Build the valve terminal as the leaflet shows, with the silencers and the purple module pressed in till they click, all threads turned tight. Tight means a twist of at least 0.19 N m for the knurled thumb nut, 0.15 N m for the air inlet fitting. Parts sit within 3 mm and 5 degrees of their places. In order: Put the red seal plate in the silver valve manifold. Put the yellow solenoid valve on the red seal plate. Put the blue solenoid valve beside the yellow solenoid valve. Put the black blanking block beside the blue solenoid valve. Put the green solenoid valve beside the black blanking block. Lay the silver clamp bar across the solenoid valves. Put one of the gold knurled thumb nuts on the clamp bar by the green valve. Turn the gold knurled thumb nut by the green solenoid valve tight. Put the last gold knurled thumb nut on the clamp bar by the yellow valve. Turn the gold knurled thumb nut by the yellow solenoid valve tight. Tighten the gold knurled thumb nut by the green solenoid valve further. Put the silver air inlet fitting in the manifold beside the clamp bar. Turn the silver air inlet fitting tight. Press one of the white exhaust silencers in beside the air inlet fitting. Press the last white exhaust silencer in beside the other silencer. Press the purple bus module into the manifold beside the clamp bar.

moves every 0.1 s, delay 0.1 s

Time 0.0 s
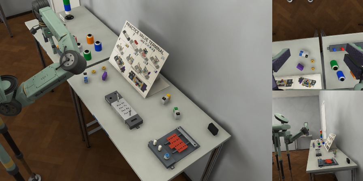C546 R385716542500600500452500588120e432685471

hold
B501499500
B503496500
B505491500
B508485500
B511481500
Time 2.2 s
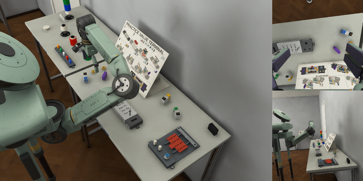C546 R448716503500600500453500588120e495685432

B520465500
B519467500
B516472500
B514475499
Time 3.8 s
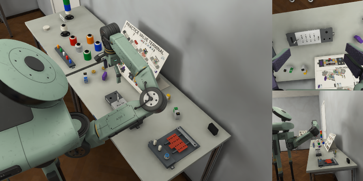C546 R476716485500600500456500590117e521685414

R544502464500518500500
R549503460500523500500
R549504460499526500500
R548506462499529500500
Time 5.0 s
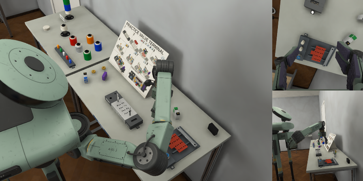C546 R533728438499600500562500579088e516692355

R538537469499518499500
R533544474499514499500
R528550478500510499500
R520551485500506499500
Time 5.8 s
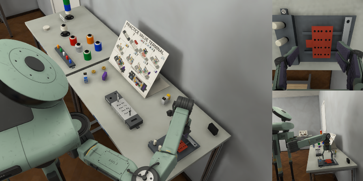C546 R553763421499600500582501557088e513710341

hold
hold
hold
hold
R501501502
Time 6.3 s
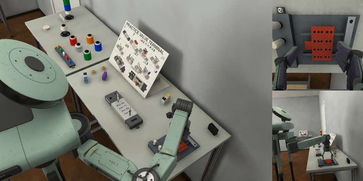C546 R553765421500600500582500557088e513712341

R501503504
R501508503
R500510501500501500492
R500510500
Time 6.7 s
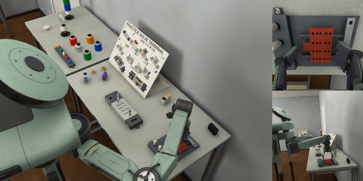C546 R553767422500600500582500557088e514713341

R500509500
hold
hold
hold
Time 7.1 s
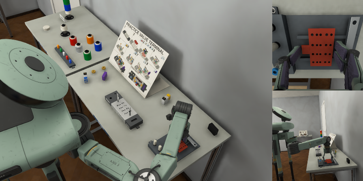C546 R553770422500600500582500557080e514714341

R500500500500500500482
hold
hold
hold
hold
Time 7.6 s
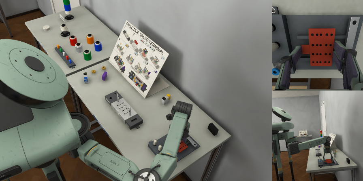C546 R553770422500600500582500557074e514714341

hold
hold
hold
R499485501
R497468502
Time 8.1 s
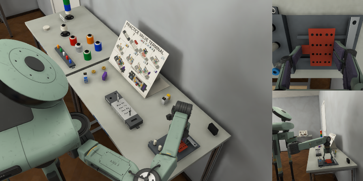C546 R553770422500600500582500557074e514714341

R491450507
R484443513
R474444521
R465452527
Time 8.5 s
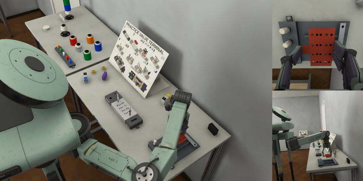C546 R550752425500600500582500557074e514705343

R457461533
R452468537
R448477540
R449483540
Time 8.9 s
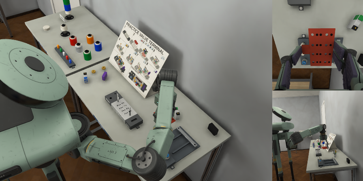C546 R533735438501600500582500557074e515693352

R447488541e508483536
R446491542e513493542
R446495542e515499548
R447498542e515502554
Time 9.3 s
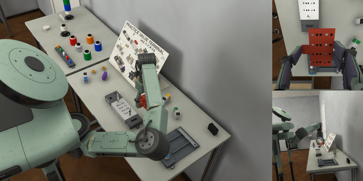C546 R511729455501600499582500557074e518686367

R447506541e512503557
R450516538e511510556
R468536525e510517537
R484554513e511524518
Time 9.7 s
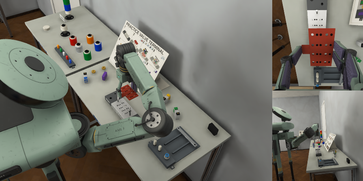C546 R490731472500600499582500557074e524687391

R495562504
R499557501
R501544500
R501533499
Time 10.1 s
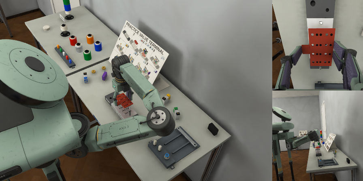C546 R486754476500600499582501557074e528697396

R501518499
hold
R500500500
hold
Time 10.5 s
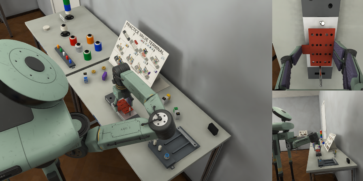C546 R486763476500600500582500557074e529700396

hold
R500501500
R499503500
R499504500
R499504500
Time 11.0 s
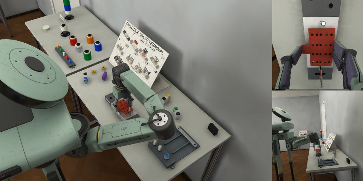C546 R486764476500600500582500557074e529701396

R500504499
R500505499
R500505500
R500504500
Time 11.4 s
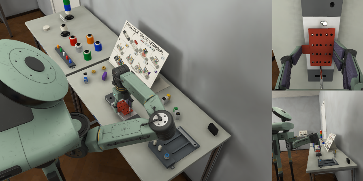C546 R485766475500600500582500557074e529701396

R500504500
R500504500
hold
hold
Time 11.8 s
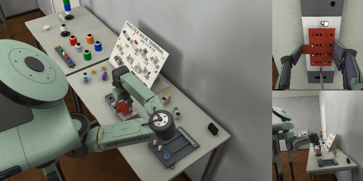C546 R485767475500600500582499557074e529702397

R500500500500500500500
hold
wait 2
R500500500500500500513
hold
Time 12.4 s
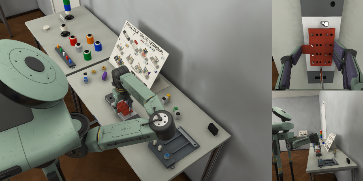C546 R485767475501600500582499557074e529702396

hold
hold
hold
hold
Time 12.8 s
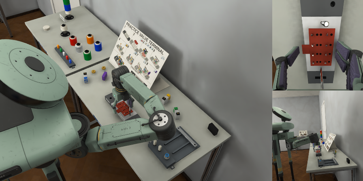C546 R485767475501600500582499557087e529702396

R503488500500502501500
R508476499500506501485
R523472499500521500500
R536477500499536500500
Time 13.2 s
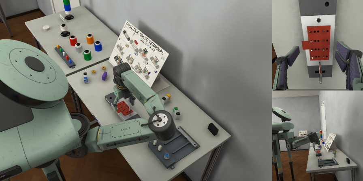C546 R488761475500600501586500551084e529700395

R542484503499546500500e499498487
R540492505500549500500e501504493
R537498508500552500500e499498496
R534499509500553499500e499497501
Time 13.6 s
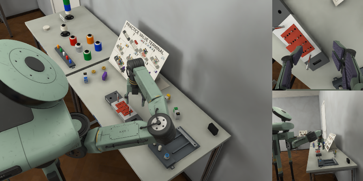C546 R504755476499600500599501488072e528697389

R532500511500553499500e502504505
R531500512500552499500e501501506
R531501513500552500500e497492508
R530500514500553499500e499498510
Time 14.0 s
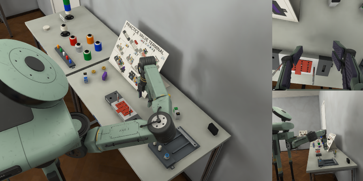C546 R518755481500600500562500422072e528697391

R530499514500552499500e502506512
R531500516500553499500e501503514
R532501517500552499500
R533500519500551499500
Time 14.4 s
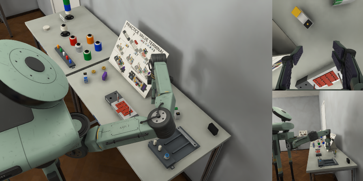C546 R531755487499600499492499400072e528697396

R533501520501546499500
R532502519501539499500
R524508514500526499500
R515512509500515499500
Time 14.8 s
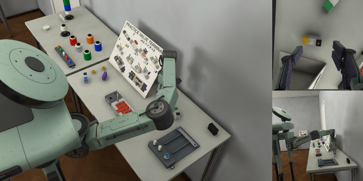C546 R544756494499600500435499424072e527696405

R506511504
hold
R500500500
hold
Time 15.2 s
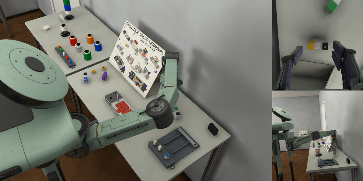C546 R547759496500600500429500429072e527698408

R500501500500500500500
R499507500500501500500
R499515500500502500500
R500519499
R500519499500500500488
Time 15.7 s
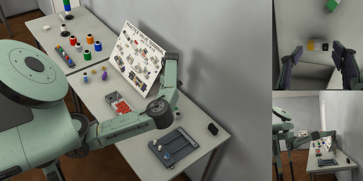C546 R547762496500600500429500430072e527699408

R500514500
R500510500
hold
R500502500
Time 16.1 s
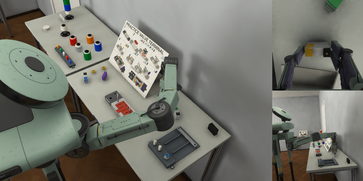C546 R547768496500600500429500430060e528701408

hold
R500500500500500500482
hold
hold
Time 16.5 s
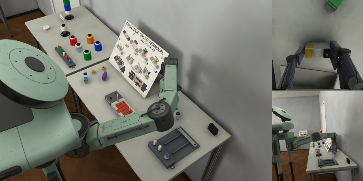C546 R547768496500600500428500430057e528702408

hold
hold
hold
hold
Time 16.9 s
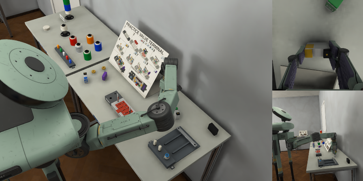C546 R547768496500600500428500430054e528702408

hold
R498486499500499500500
R493472497500494500500
R480465491501480500500
R467469486500465500500
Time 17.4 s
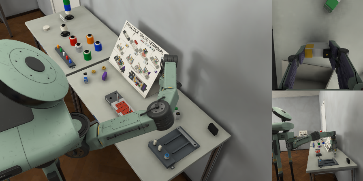C546 R545761495500600500433500426054e528699407

R461478485500455501500
R462488487499451501500e502502487
R463494490499448501500e504508490
R464497491499446500500
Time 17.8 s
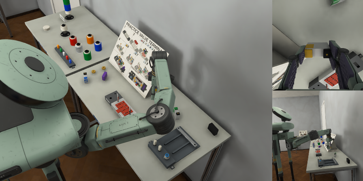C546 R529753489500600500492500400054e527695399

R466499493500446500500
R467500494500446501500
R467500495499447501500
R467500496499447500500
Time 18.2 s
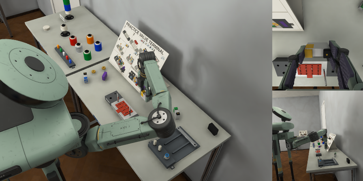C546 R515753487500600501564500423054e529699397

R466500496500446500500
R465499496500447501500e503514509
R463499497499447501500e503515513
R460500498499448500500
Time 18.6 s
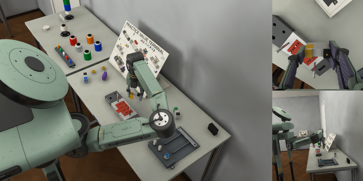C546 R500752485500600500599500490054e530703400

R460501498500453500500
R462503498500460501500
R473509499500473501500
R485514499500487500500
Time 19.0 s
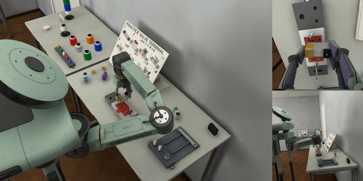C546 R485753484500600500586500551054e530708407

R493511500500495500500
hold
R500500500
hold
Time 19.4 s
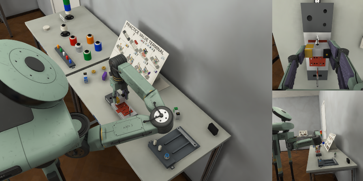C546 R482757485500600500582500557054e530710409

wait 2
R500500500
R500502499
R500503499
R500504500
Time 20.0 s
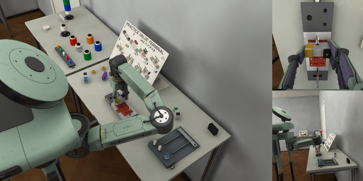C546 R482758484500600500582500557054e530710409

R500505500
R500505500
R500505500
R500504500
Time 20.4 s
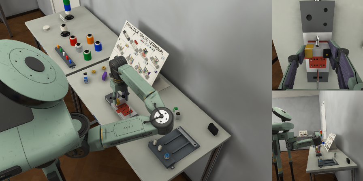C546 R482760484500600500582500557054e530711409

R500504500
hold
hold
R500500500
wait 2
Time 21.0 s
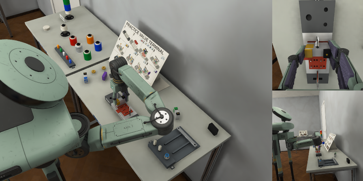C546 R482761484500600500582500557054e531712409

hold
R500500500500500500515
hold
hold
hold
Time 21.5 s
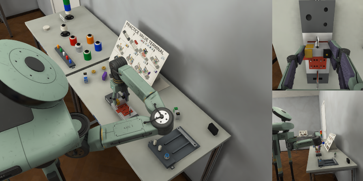C546 R482761484500600500582500557060e531712409

hold
hold
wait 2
R499485500
R496469503500499500503
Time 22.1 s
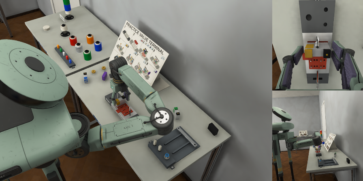C546 R482761484500600500582500557069e531712409

R484461516500493500500
R471462531500486500500
R460473542499478500500
R455486545500472500500
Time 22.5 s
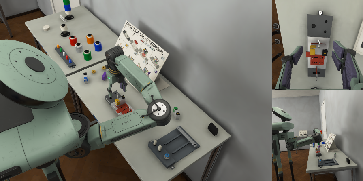C546 R476746491500600500576500564072e527704418

R452495547500467500500
R453499548501465500500
R451501549501464500500e460493553
R453503548501465500500e458493547
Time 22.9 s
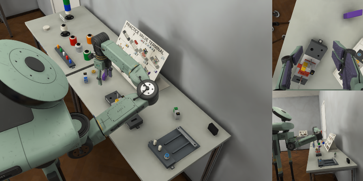C546 R457742510500600499541501591072e514702444

R454507547501467500500
R454514546501470500500
R460525541501477500500
R468532533501484500500
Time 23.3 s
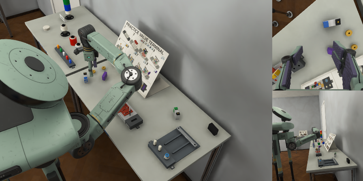C546 R438745530500600499495501600072e496702463

R481533520502491500500
R492528510502496500500
R499517503
hold
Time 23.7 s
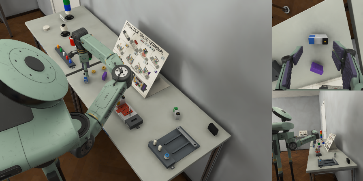C546 R429757539500600499479501598072e487708471

hold
R501501500
hold
hold
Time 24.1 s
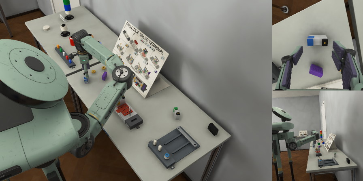C546 R428759539500600500479500598072e487709471

hold
hold
R501501500
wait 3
R499507500
R498514500500501500500
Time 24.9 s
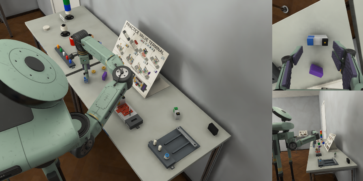C546 R429759539500600500479500598072e487709471

R499519500
R500518500500500500489
R500514499
R500510500
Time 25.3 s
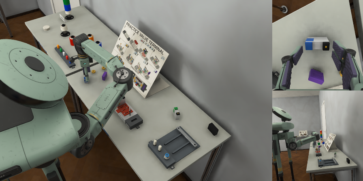C546 R428766539500600500480500598070e488712472

R500505500
hold
hold
R500499500500500500482
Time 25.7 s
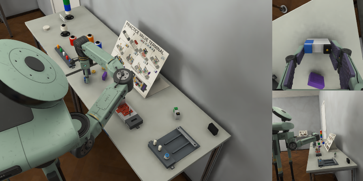C546 R428768539500600500480500598061e488714472

hold
R500500500
hold
hold
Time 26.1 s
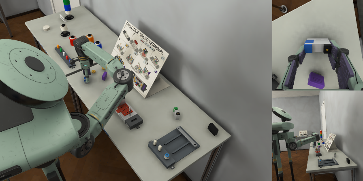C546 R428768539500600500480500598054e488714472

hold
hold
hold
R501486499
R503470497500501500500
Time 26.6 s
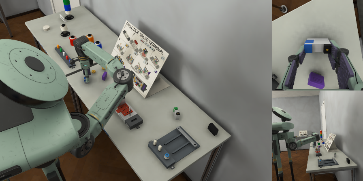C546 R428768539500600500480500598053e488714472

R511455489500504501500
R520451479500508501500
R530455469500513500500
R537464462499518500500
